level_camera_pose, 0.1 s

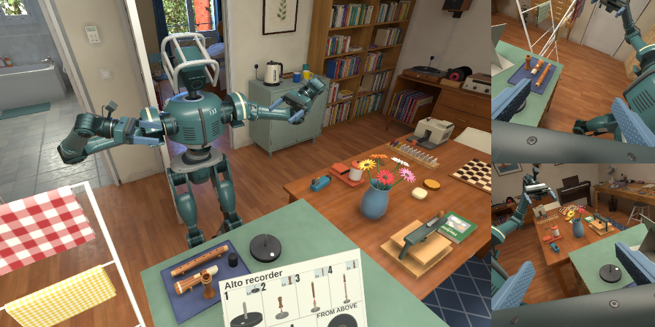R -306 403 771, 95 25 18, 20 -4 -98, 110. L 139 437 991, -77 37 -52, -59 -10 80, 110. Base. Camera 908, -1 57 82, 100 2 0
R423601443595525518520496402110 L535609498423537448441490580110 B500500500

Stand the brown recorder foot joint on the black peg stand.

B518528490
